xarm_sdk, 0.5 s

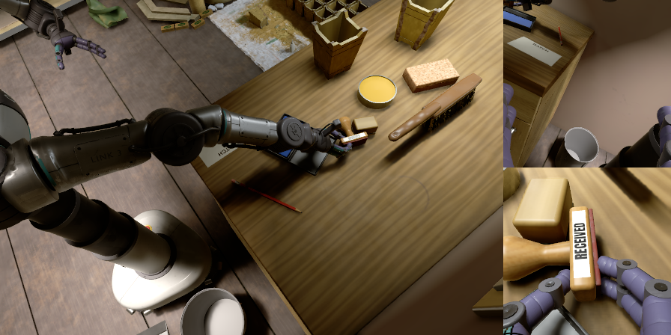R 486 -489 22, 62 -54 -57, -66 -75 0, 12, tips 0 -12 95, 8 11 96, -8 11 96. L 301 105 155, -19 -96 -19, -94 12 33, 83, tips 0 50 96, 8 -49 97, -8 -49 97. Camera 105 -571 628, 32 33 -89, 57 -82 -10
right.set_servo_cartesian([486.3, -489.4, 21.9, -179.9, -54.9, -41.1])
right.set_gripper_position(120)
right.move_thumb(0.0, -12.4, 95.4)
right.move_index(7.6, 10.6, 96.4)
right.move_middle(-7.6, 10.6, 96.5)
left.set_servo_cartesian([300.7, 104.8, 154.8, 119.5, -67.5, -38.9])
left.set_gripper_position(850)
left.move_thumb(0.0, 50.0, 96.0)
left.move_index(7.6, -49.4, 96.7)
left.move_middle(-7.6, -49.4, 96.7)

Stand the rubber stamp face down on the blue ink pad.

right.set_servo_cartesian([473.0, -492.4, 43.3, -179.9, -54.9, -41.1])
right.set_gripper_position(0)
right.move_thumb(0.0, 5.5, 86.1)
right.move_index(7.6, -3.4, 89.9)
right.move_middle(-7.6, -3.5, 89.9)
